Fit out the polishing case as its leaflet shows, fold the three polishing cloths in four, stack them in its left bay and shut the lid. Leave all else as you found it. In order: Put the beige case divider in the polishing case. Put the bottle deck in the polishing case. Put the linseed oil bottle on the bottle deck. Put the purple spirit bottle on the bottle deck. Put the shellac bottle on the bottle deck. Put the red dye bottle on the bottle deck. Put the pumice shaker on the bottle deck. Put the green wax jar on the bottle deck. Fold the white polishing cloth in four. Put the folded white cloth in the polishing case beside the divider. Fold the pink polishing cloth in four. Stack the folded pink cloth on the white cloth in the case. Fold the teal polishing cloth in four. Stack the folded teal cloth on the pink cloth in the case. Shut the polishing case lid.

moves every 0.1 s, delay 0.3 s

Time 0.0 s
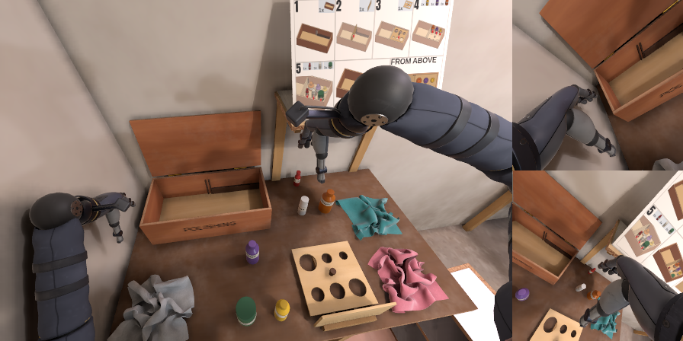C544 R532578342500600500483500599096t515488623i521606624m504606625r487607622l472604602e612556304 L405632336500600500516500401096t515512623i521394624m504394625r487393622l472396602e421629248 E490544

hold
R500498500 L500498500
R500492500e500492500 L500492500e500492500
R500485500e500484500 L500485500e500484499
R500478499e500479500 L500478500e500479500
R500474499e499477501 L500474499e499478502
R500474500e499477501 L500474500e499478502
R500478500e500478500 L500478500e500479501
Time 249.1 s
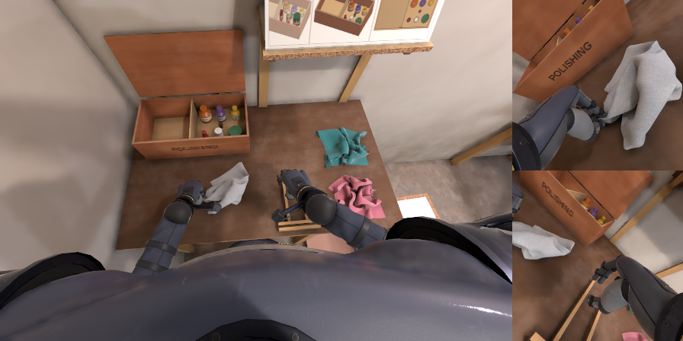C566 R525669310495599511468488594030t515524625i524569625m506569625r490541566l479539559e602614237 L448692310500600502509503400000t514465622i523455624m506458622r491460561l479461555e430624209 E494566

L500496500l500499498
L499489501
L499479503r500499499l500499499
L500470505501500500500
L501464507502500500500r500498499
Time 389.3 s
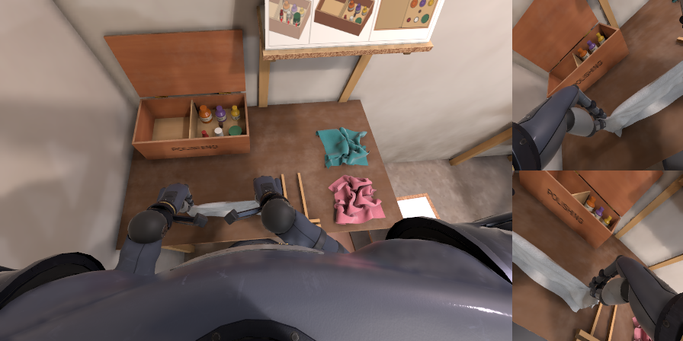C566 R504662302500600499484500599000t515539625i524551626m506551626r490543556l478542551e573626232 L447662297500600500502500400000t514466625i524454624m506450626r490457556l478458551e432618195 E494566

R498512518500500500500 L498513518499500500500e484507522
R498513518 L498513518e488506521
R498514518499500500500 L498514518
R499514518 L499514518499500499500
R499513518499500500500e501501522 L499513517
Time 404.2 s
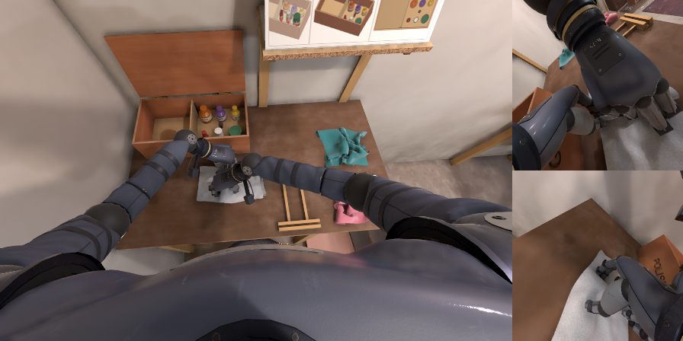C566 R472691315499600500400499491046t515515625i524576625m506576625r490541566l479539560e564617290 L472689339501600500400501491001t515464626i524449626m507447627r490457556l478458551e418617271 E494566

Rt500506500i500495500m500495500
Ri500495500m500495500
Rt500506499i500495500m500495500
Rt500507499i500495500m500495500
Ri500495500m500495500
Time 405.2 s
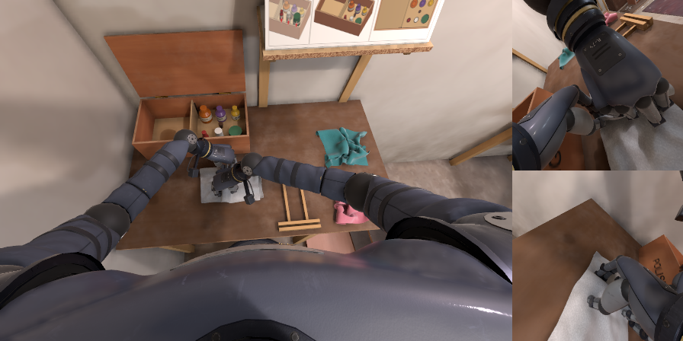C566 R472691315499600500400499491021t515524624i524561625m506560625r490541566l479539560e564617290 L473689339501600500400501491001t515464626i524449626m507447627r490457556l478458551e418617271 E494566

Rt500506500i500494500m500494500
Rt500506500i500494500m500494500
Rt500506500i500494500m500494500
Rt500507500i500494499m500494500
Rt500508499m500495499
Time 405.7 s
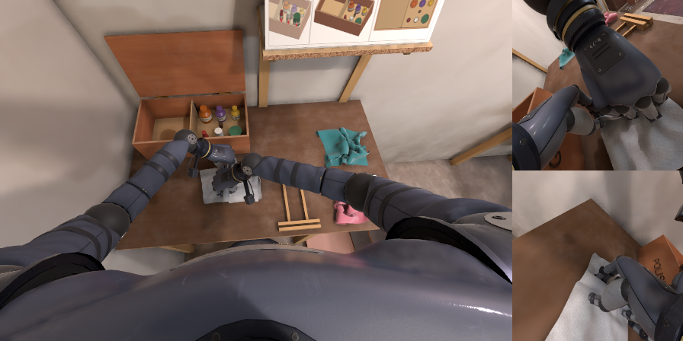C566 R472691315499600500400499491007t515531625i524553626m506552626r490541566l479539560e564617290 L472689339501600500400501491001t515464626i524449626m507447627r490457556l478458551e418617271 E494566

Rt501508498i499496499m500496498
Rt501513497i498494498m499494497r500500498l500500498
Rt501515496i497492497m499493496r500500497
Rl501500497
Rr500500497
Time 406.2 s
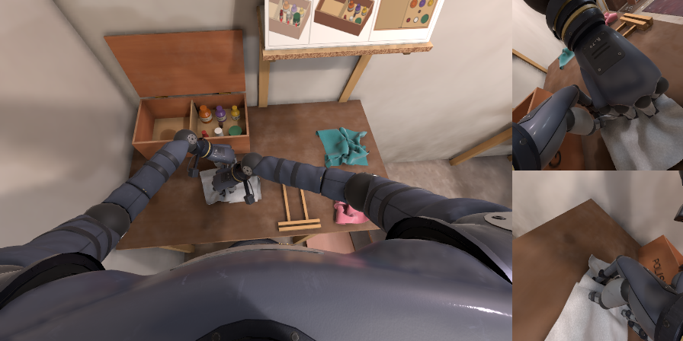C566 R472691315499600500400499491002t515532625i525549625m507549626r490541565l479539559e564617290 L472689339501600500400501491001t515464626i524449626m507447627r490457556l478458551e418617271 E494566

Rr500500497l501501497
hold
Rr500500497l500500498
Rl500500498
Rr499501497l500500498
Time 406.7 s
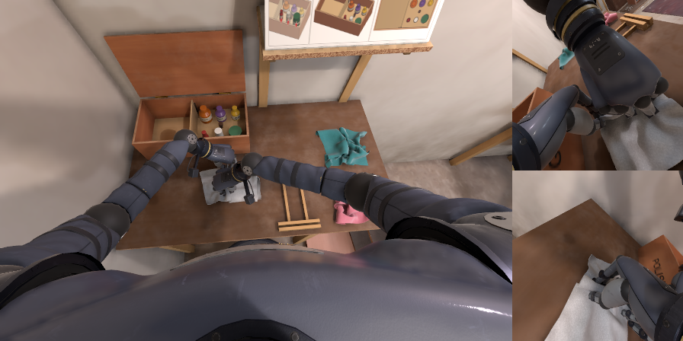C566 R472691315499600500400499491002t514532625i524548625m507549626r491541560l479540555e564617290 L472689339501600500400501491001t515464626i524449626m507447627r490457556l478458551e418617271 E494566

Rl500501498
hold
Rr500501499l500501499
Rl500501499
R500500499r500501499 L499498500
R500496499r500501499 L499494500
R499490499t502515496 L498489500
R498483500 L497484499
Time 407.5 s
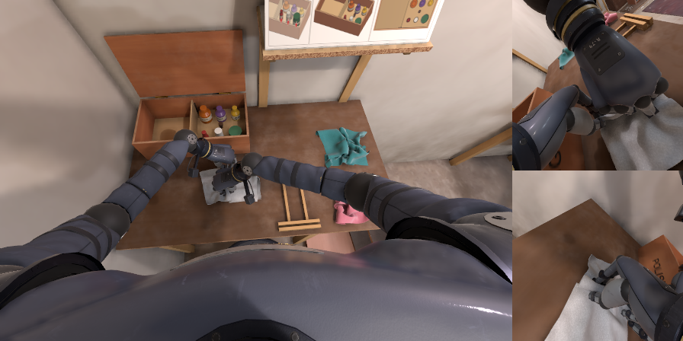C566 R472691315499600500400499491002t514532625i524548625m507549626r490542556l478541551e565617290 L472689339501600500400501491001t515464626i524449626m507447627r490457556l478458551e418617271 E494566

R498479500 L496481499
R498479500 L496481499
R497480499 L495481499
R496480500 L495481499
R496480500 L496482499
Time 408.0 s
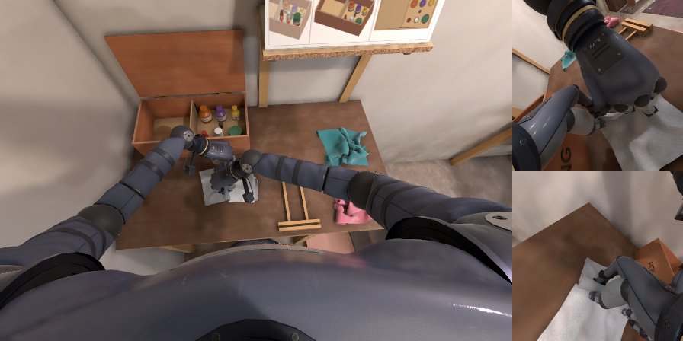C566 R471683314499600500400499491001t514532625i524547625m507549626r490543556l478541551e567616291 L471681338501600501400501491001t515464626i524449626m507447627r490457556l478458551e413615270 E494566

R497483500499500500500 L496484499
R498487500 L497488499
R498490500 L498491500
R499493499 L499494500
hold
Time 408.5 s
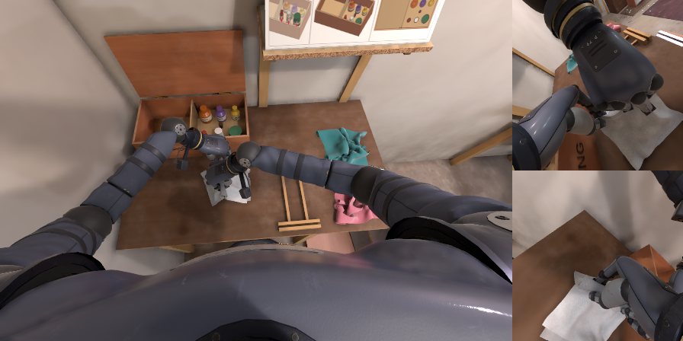C566 R469674314499600500400499491001t514532625i524547625m507549626r490543556l478541551e568614293 L469672338501600501400502491001t515464626i524449626m507447627r490457556l478458551e409614269 E494566

R500500500
hold
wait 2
R499495500 L498496500
R498490500 L497491500
R496484500 L495485500
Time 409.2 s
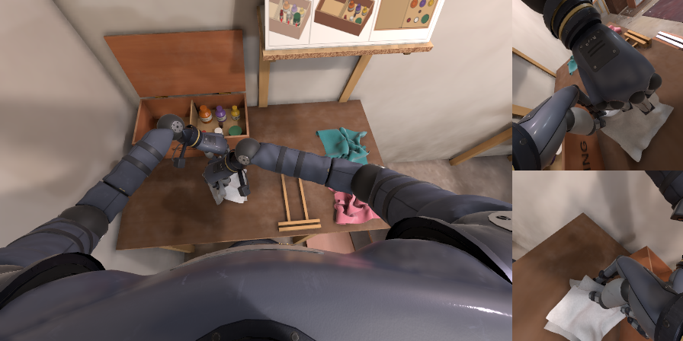C566 R469671314499600499400499491001t514532625i524547625m507549626r490543556l478541551e568614294 L468670338501600500400501491001t515464626i524449626m507447627r490457556l478458551e408613269 E494566

R495481499 L493482499
R494479499 L492480499
R494479499 L493480499
R494481499e497494509 L494482499
R495484500 L495485500
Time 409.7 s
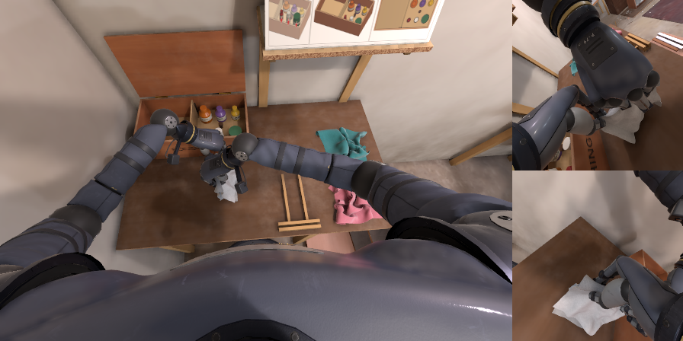C566 R467663314499600500400499491001t514532625i524547625m507549626r490543556l478541551e567612296 L465662337501600501400502491001t515464626i524449626m507447627r490457556l478458551e404611269 E494566

R496488500 L496489500
R497492500 L497492500
R499496499
hold
L501500499
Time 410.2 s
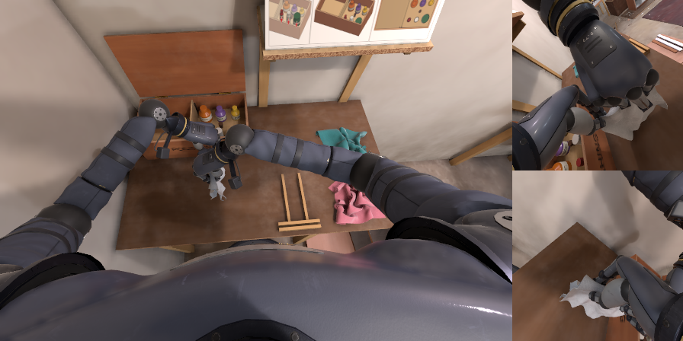C566 R464655314499600499400499491001t514532625i524547625m507549626r490543556l478541551e565610299 L463654337501600500400501491001t515464626i524449626m507447627r490457556l478458551e401609269 E494566

hold
L500500500
R500500500
hold
hold
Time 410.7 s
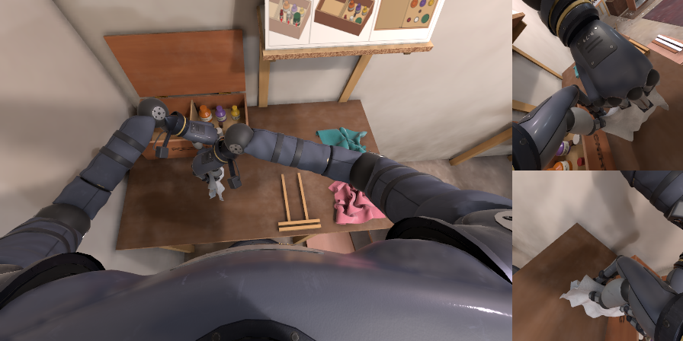C566 R464655313499600499400499491001t514532625i524547625m507549626r490543556l478541551e565610299 L463654337501600500400501491001t515464626i524449626m507447627r490457556l478458551e401609269 E494566

hold
hold
hold
hold
hold
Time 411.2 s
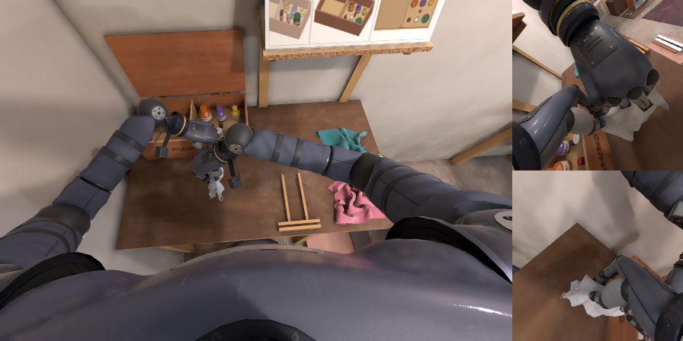C566 R464655314499600499400499491001t514532625i524547625m507549626r490543556l478541551e565610299 L463654337501600500400501491001t515464626i524449626m507447627r490457556l478458551e401609269 E494566

hold
hold
hold
hold
hold
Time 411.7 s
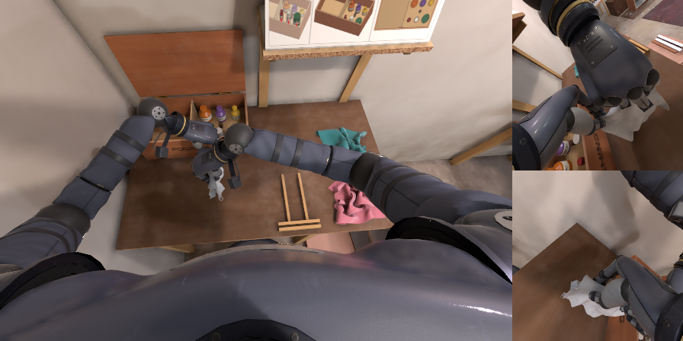C566 R464655314499600499400499491001t514532625i524547625m507549626r490543556l478541551e565610299 L463654337501600500400502491001t515464626i524449626m507447627r490457556l478458551e401609269 E494566

hold
hold
hold
hold
hold
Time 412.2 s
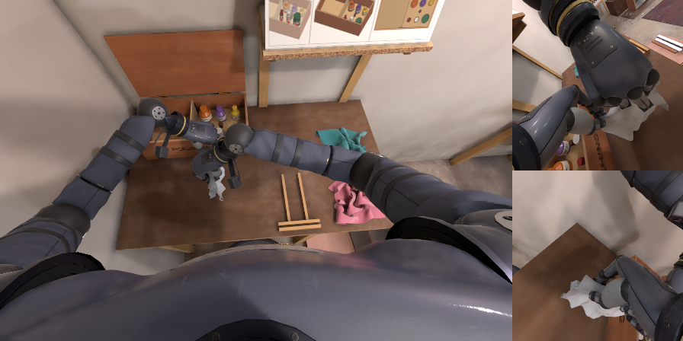C566 R464655314499600499400499491001t514532625i524547625m507549626r490543556l478541551e565610299 L463654337501600500400502491001t515464626i524449626m507447627r490457556l478458551e401609269 E494566

hold
hold
hold
hold
hold
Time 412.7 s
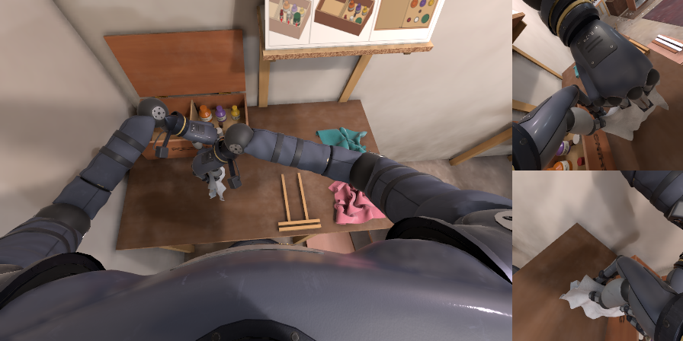C566 R464655314499600499400499491001t514532625i524547625m507549626r490543556l478541551e565610299 L463654337501600500400502491001t515464626i524449626m507447627r490457556l478458551e401609269 E494566

hold
hold
hold
hold
hold
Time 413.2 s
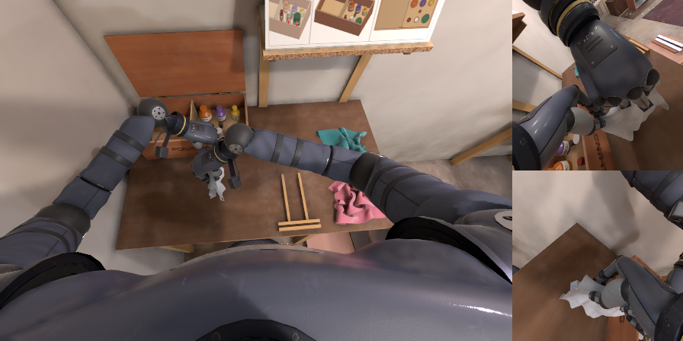C566 R464655314499600499400499491001t514532625i524547625m507549626r490543556l478541551e565610299 L463654337501600500400502491001t515464626i524449626m507447627r490457556l478458551e401609269 E494566

hold
R502504500 L502504500
R504508500 L504508500
R507513500 L507513500
R510515501 L510515501
R513515501 L513515501
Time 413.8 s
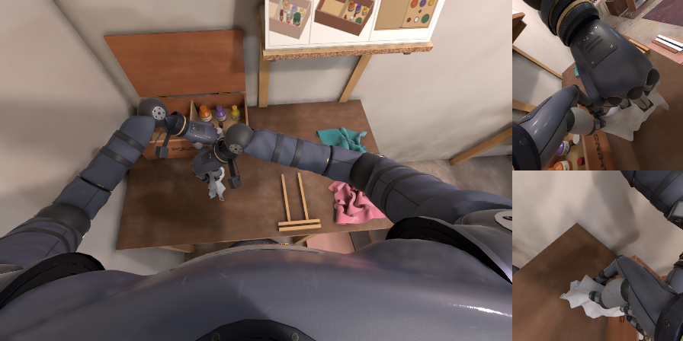C566 R465656314499600500400499491001t514532625i524547625m507549626r490543556l478541551e566610299 L463655337501600500400502491001t515464626i524449626m507447627r490457556l478458551e402610269 E494566

R515514501 L515514501
R516514501 L515513501
R515513501 L516513501
R516512502 L516512501
R516512502 L516512501
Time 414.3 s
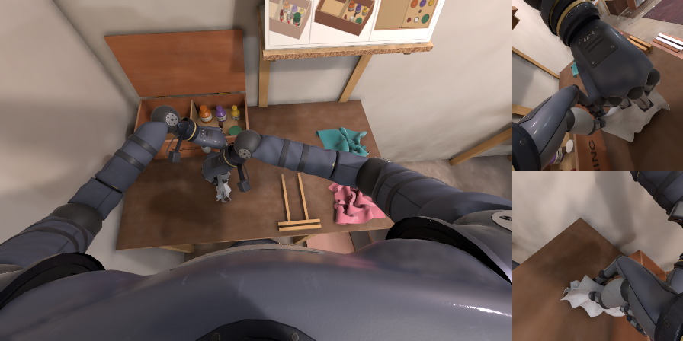C566 R471664314499600500400499491001t514532625i524547625m507549626r490543556l478541551e572611296 L470663338502600500400502491001t515464626i524449626m507447627r490457556l478458551e408612270 E494566

R517512501 L516512501
R516512501 L517512501
R516512501 L517512501
R516513501 L515512501
R516513501 L516512502
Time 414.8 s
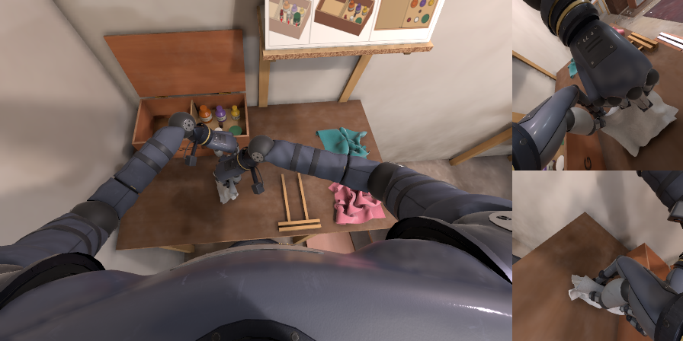C566 R480670315499600499400499491001t514532625i524547625m507549626r490543556l478541551e578611293 L478670338502600500400502491001t515464626i524449626m507447627r490457556l478458551e415615272 E494566

R516513502 L516512501
R516512502 L516512501
R516512501 L515513501
R516513501 L515513502
R516513501 L516512502
